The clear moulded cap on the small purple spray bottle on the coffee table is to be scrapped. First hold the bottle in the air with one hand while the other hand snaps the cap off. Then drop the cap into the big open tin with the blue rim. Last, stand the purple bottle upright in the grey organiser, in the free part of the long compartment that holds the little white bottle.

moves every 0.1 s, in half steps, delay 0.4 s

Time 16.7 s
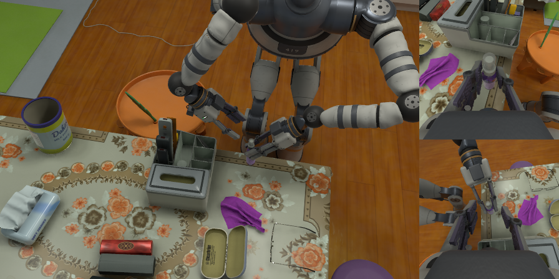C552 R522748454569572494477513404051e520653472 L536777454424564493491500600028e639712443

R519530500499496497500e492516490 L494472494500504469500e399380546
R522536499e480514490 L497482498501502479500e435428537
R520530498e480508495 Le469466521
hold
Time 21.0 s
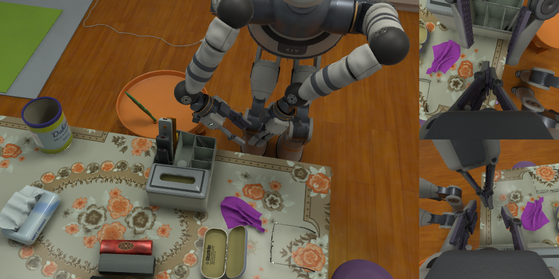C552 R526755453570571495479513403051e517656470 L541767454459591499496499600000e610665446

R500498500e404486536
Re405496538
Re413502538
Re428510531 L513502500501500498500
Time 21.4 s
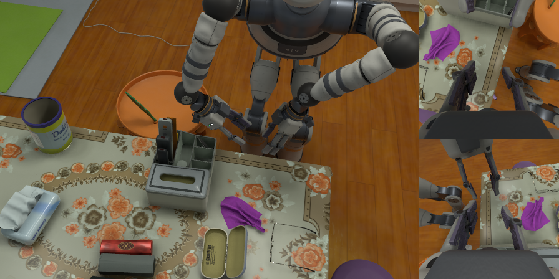C552 R526755453570571495479514403051e506652473 L549768455460592498493499600055e616666444

R499498498 L553510503503494495500e544508493
R503494495 L595518506502490493500e581514491
R512486490 L619522507502488491500e602520493
R518478484 L621524509504488491500
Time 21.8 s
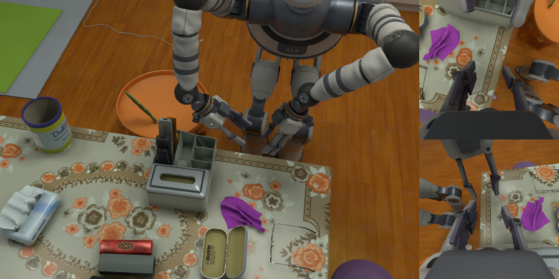C552 R526755454570571495479513403051e488651480 L549768455461592498493499600055e616666444

R525468478e521482502 L619522509504486491500
R531464477502498499500e499488511 L621524509504486491500
R532460474e450504529 L621522507503486489500
R530460468500500500500e442512529 L621524507503488489500
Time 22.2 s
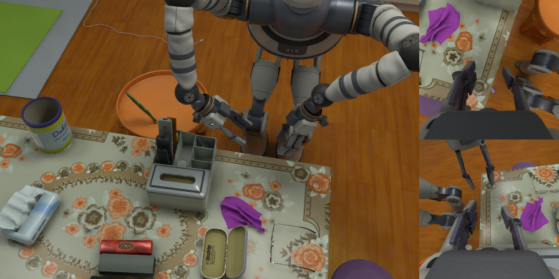C552 R527754453570571495479513403051e484651482 L564771455464593497487498599055e629668443

R528458467498502499500e459510522 L621524509503488489500
R530458468e482502511 L616530512503486489500
R531458470e492500507 L605542517505486488500
R529460471e499498502 L590558524505486488500
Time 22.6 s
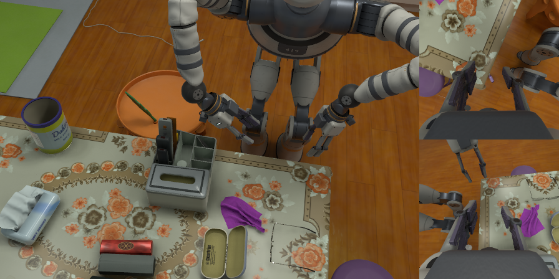C552 R532747448570571497480515403051e483649485 L587775457469595496478497598055e649670447

R528464475e504498499 L578578532503488489500
R525470478e506496498 L567590537503488489500
R516480485e503500497 L561598538503486489500
R508490491 L557598540503486489500
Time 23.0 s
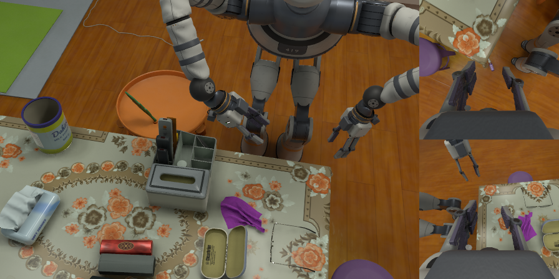C552 R538739442570571495480514403051e478650488 L609781459475597496469496595055e665672455

L550598537501488489500
L544602535502488491500
R500500500 L527606528502486491500
L510610520504486491500e467596493
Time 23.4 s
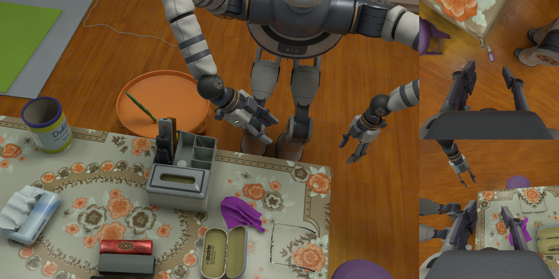C552 R543733438570571495480514403051e479649487 L623798466482598497461496592055e675688459

L493612512504488491500e449600490
L488616510504488493500
L484616509502486493500
L482614509502486493500
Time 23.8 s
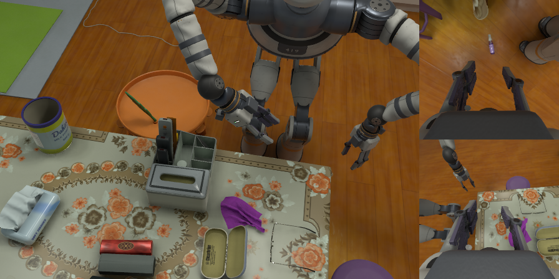C552 R543733437571571495480514403051e479649487 L631818472488599497453497588055e675706461

L484608509502488491500
L486598508502490491500e437578527
L489574505500492494500e453558526
L493546504499494496500
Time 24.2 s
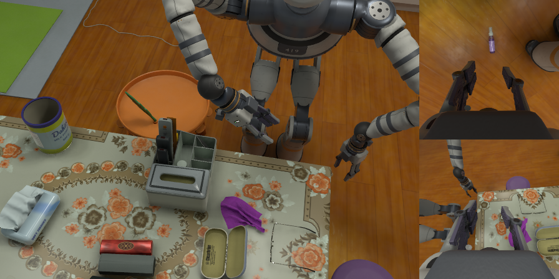C552 R543733437571571495480514403051e479649487 L629841474494600499445498584055e663726459

L498520499
hold
L499500498
L500500500
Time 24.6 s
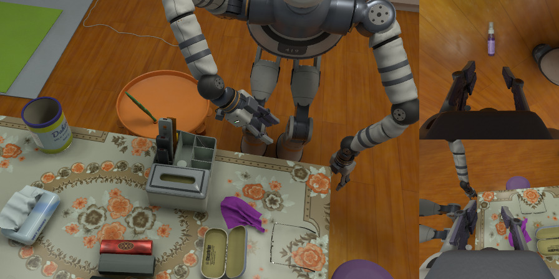C552 R543733437571571495480514403051e479649487 L626861476500600500439499579055e650741463

hold
R500506500 L501506502e488502493
R502520499e496520495 L501518504e472512481
R501542498502500499500e495540491 L501534504502500499500e461528474
R500562500506500498500e495556483 L501548504e459542474
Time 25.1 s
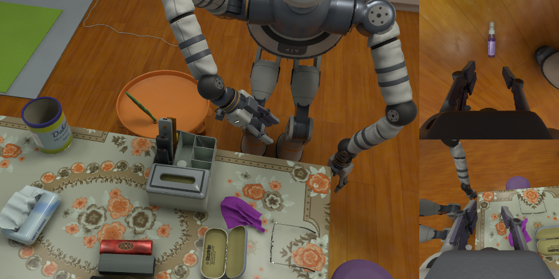C552 R543733437571571495480514403051e479649487 L625863476500600500438500578055e648743464

R499578498508500498500e497566476 L501558502e457552481
R499580498508500498500e497566474 L500558500e463554486
R499574498506500500500e497564476 L500554500e469552488
R499564498506500500500e495558483 L499546498e477546486
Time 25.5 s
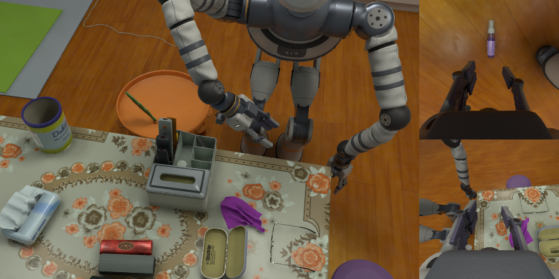C552 R543738437571571496480515403051e479653486 L626868477500600500438500579055e644746462

R499560498e496554485 L500542500e483544484
R499564498506500498500e497558482 L499544498e480546483
R499568498506500498500e496560480 L501546498e478548481
R499564498506500498500e496560480 L499542496e475546478
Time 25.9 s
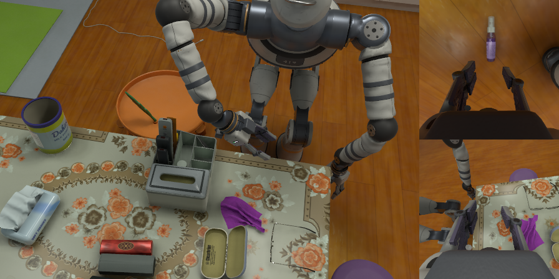C552 R543753437571570500480520404051e478666481 L626879477500600501438500579055e637756459

R499550498504500499500e495550489 L499532496e477538471
R499526498e497528497 L498516494498500501500e477522478
Re498510501 L499504496e482508489
hold
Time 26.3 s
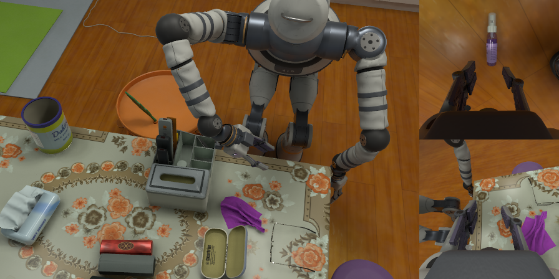C552 R543766436572569502480524405051e477678478 L626888476500600501438500579055e633766456

hold
hold
hold
L491512496
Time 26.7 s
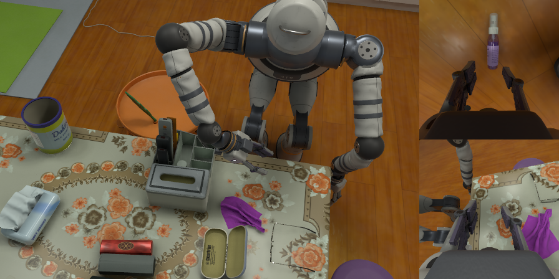C552 R543771436572569503480525405051e477684476 L625891476500600500438500578055e629770451

L479526493
L468546491500502500500
L466558491
L473558493
L484550496
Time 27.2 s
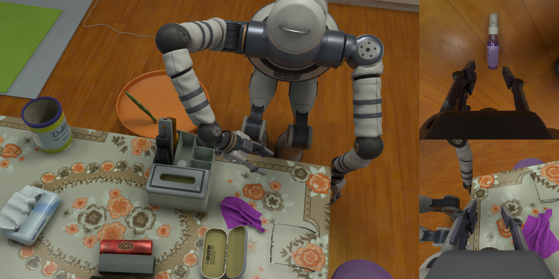C552 R543771436572569503480525405051e477684476 L625891475500600500438500578055e628771452

L494534500
L498522501
L500510500
hold
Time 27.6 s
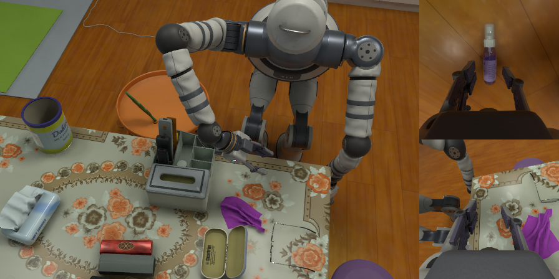C552 R543771436572569503480525405051e477684476 L619902474500600500439500579055e621778460

hold
hold
L500504500500500500460
L500508500500500500460
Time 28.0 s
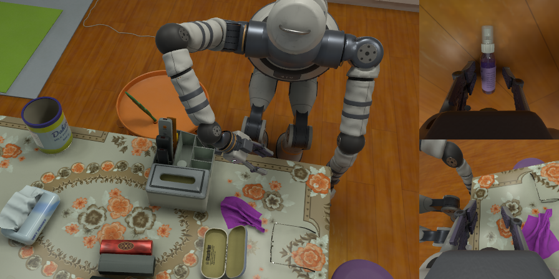C552 R543771436572569503480525405051e477684476 L618907474500600500439500579055e620782465

L500506500500500500460
L500502500500500500460
L500500500500500500462
hold
hold
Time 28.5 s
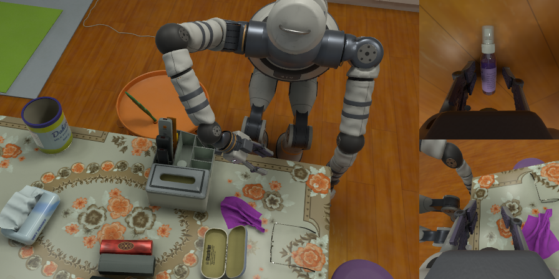C552 R543771436572569503480525405051e477684476 L619908474500600500439500579054e620783466

hold
hold
L502498499
L504492501
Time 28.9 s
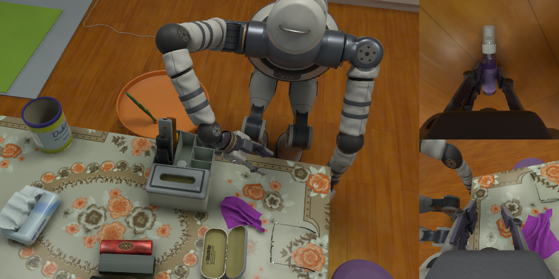C552 R543771436572569503480525405051e477684476 L619908474500600500439500579028e620783467

L509480502
L521460507
L534444511
L549436517
L553438518
L544450516
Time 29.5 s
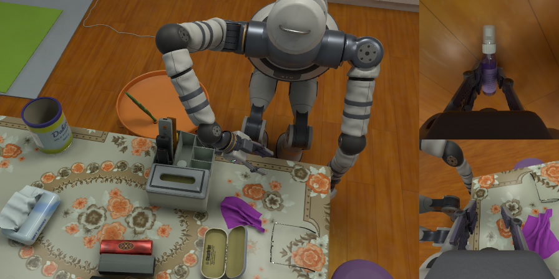C552 R543771436572569503480525405051e477684476 L620905474500600500439500579028e621782465

L532466511
L519484507
L509494504
hold
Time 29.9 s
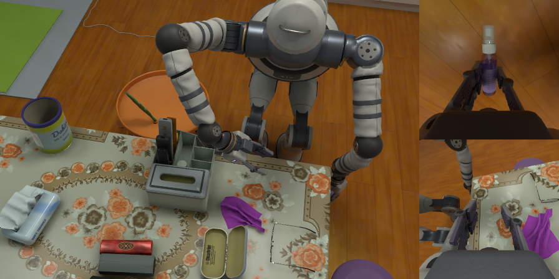C552 R543771436572569503480525405051e477684476 L629893477500600500439500579028e629773455

hold
hold
R501496502 L499498498
R501488502e507484502 L499490498e496488501
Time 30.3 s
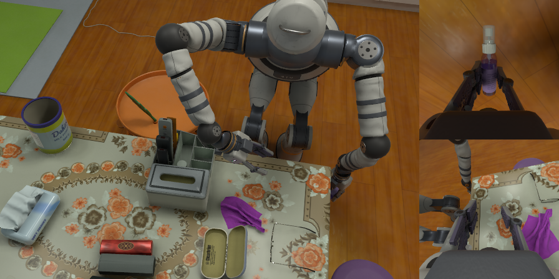C552 R543771436572569503480525405051e477684476 L632890478500600500439500579028e634770452

R500476500e517466501 L499476496e488474503
R500462500e531446499 L499464496498500501500e484460509
R500454500e544434500 L499454498e484452509
R500446500e551426502 L500446500e485444504
R499444498e551428504 L500444500e486442502
R499450498e542438502 L499450498e489448505
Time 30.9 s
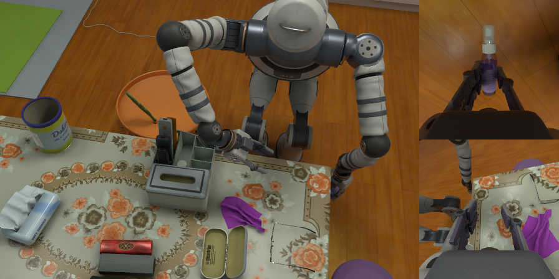C552 R543768436572569503480525405051e478681477 L632888478500600500439500579028e633768452

R499454498e536444502 L498454499e492450507
R500456500e532448501 L500454500e492452507
R500454500e530448504 L502454499e493452506
R500456500e528450502 L500456500e493454506
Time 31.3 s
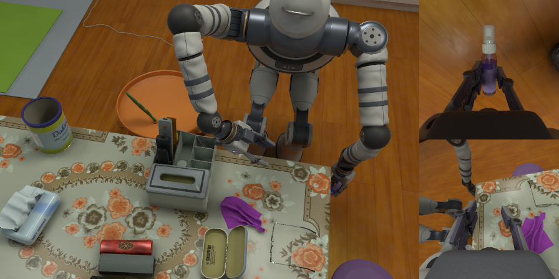C552 R543758436572569503480525405051e487668477 L632878477500600499439501579028e630757453

R500456500e528452502 L500456500e493454506
R500454500e530452502 L500454500e493452504
R500456500e528454502 L500456500e495454506
R500458500e525456501 L500456500e495454504
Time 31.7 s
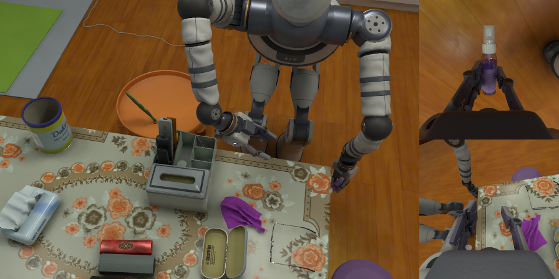C552 R543749436572569503480525405051e493657477 L632868477500600499439501579028e629748454

R500458500e525456501 L500454500e495454504
R500456500e525454501 L500454500e493454504
R500452500e530452502 L500452500e493452504
R500450500e530452504 L500452500e493450504
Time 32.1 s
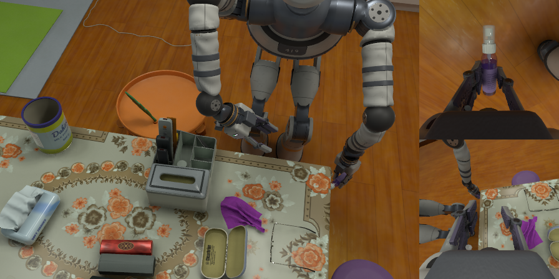C552 R543740436572569503480525405051e499648477 L632860477500600499439501579028e627739455

R500452500e530454502 L500452500e493452506
R500458500e531458499 L499456502e494454508
R500464500e530464497 L499462504e495458512
R500474500e529472494 L501470504e496468516
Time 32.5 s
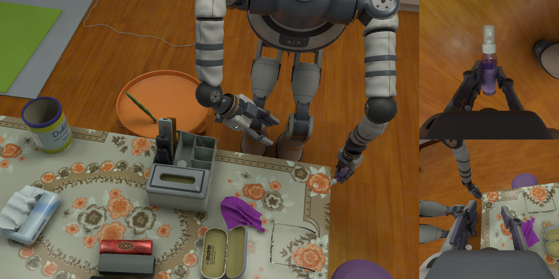C552 R543731436572569503480525405051e504639477 L632851477500600499439500579028e626729456

R500486500e527486494 L502482506502500499500e496480514
R500496500e522496496 L502494506e495494506
R501502502
hold
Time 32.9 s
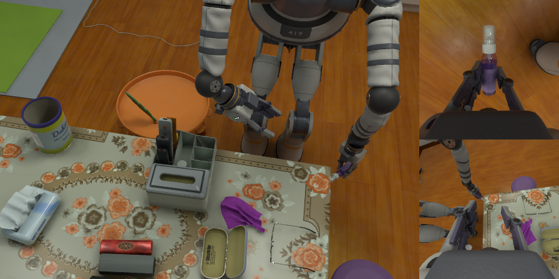C552 R543723436572569503480525405051e510631477 L632842477500600499439500579028e625720458

R500496500500502500500
hold
L499496498
L499484496499502502500
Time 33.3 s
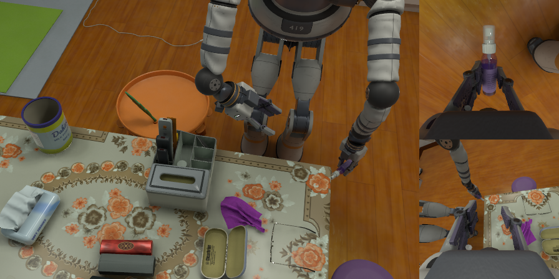C552 R543721436572569503481525405051e514630476 L632840478500600500439500579028e624718459

L498468494498504507500
L498438492496506514500
L495412489493510521500
L494392487491512526500
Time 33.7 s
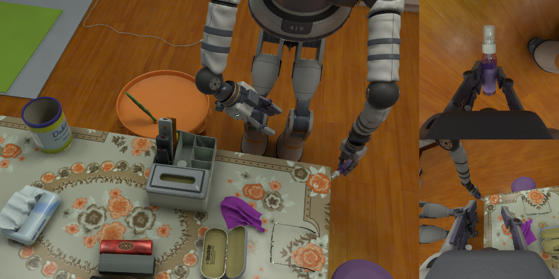C552 R543721436572569503480525405051e514630476 L632840478500600500439500579028e624718459

L492384486491512528500
L490382486491512528500
L488382487491514528500
L479388485491514528500
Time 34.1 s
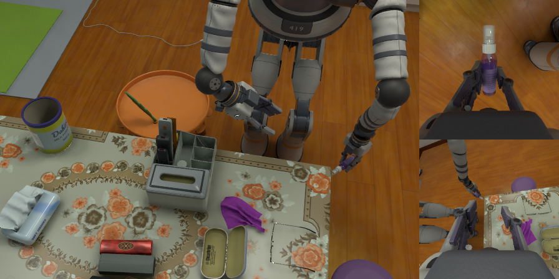C552 R543721436572569503480525405051e514630476 L632829477492600497442498582028e629709453

L465396481491514528500
L443406475492514529500
L425416472492514529500e523430502
L413420467490512530500e513438502
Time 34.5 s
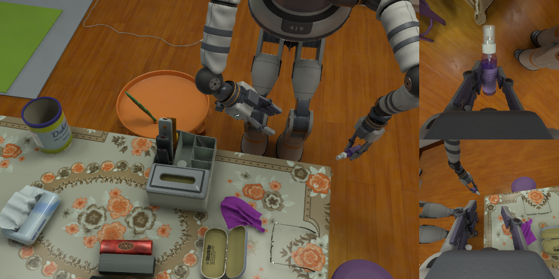C552 R543721436572569503480525405051e514630476 L630806474475597492450494586028e641691447

L409426466489512528500e504444501
L405436465489514528500
L399452467491514528500
L392470467491514528500
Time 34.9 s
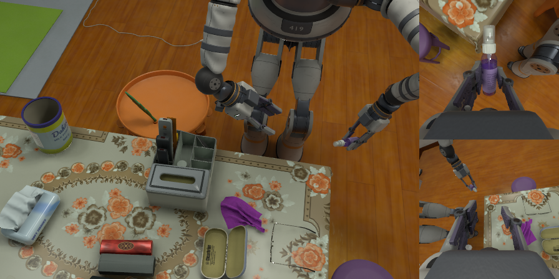C552 R543721436572569503480525405051e514630476 L620787470457590490460491591028e648675446

L387486468489512528500
L382496468489512528500
R500502500 L384500467489512528500
R492510502499498504500 L384500467491514528500
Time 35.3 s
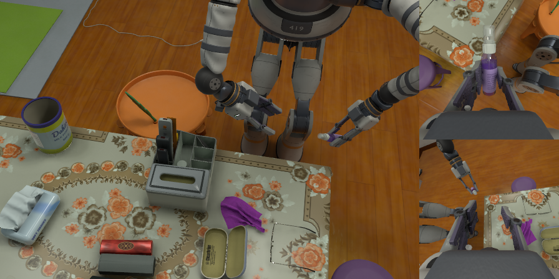C552 R543721436572569503480525405051e514630476 L602775463441580489469490595028e647666446

R483522507499498511500 L382500468491512528500
R467542514498498521500 L382498468491512528500
R452562520496498530500 L382498468489512528500
R441576526494496537500 L387500468489512526500
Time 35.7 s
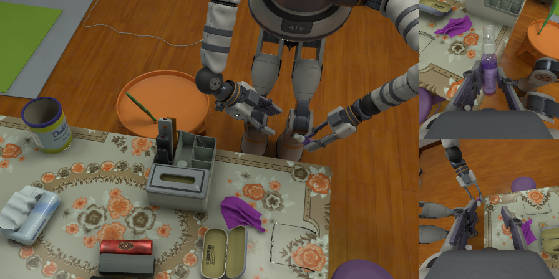C552 R543721436572569503480525405051e514630476 L580773457427567490480492598028e640672444

R436584529493494540500 L387500468489512526500
R443582527494496537500e516518489 L402498472492508523500
R454578522495496533500e497520488 L423498479493506519500
R477568515498498523500e490524486 L454500486
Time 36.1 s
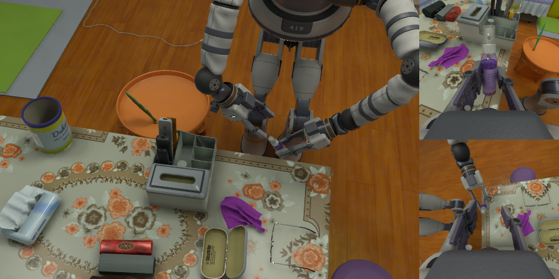C552 R537728439563577503478521405051e516631476 L557773451415552494490495599028e630681443

R496560507498498513500 L479502493497502505500
R507544504500500506500 L495502497
R509530502 L500502500
R506514500
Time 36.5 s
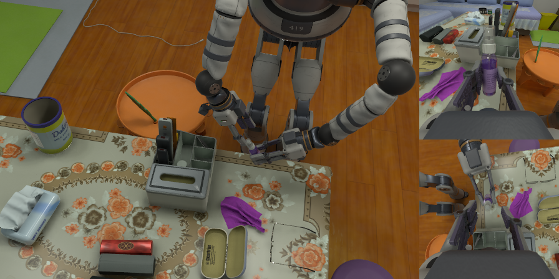C552 R526745444543590501477512403051e518634473 L537772446408538498498499600028e619689445

hold
hold
hold
R500500500500500500460
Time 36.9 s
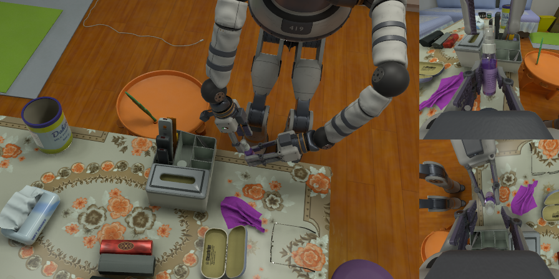C552 R526754445537593501477510403051e517640471 L535773445407536499499500600028e617691445

R500500500500500500460
R500500500500500500460
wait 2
R500500500500500500460
R500500500500500500471
hold
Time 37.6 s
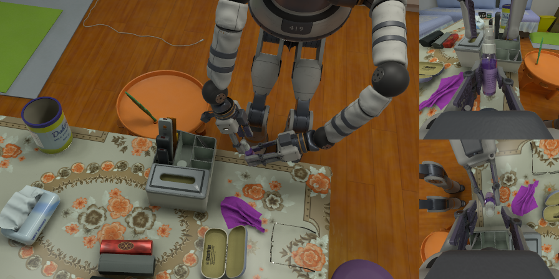C552 R527755445537593501477510403050e517640470 L535773445407536499499500600028e617691445

R499496502
R496490501
R492478502
R486462502
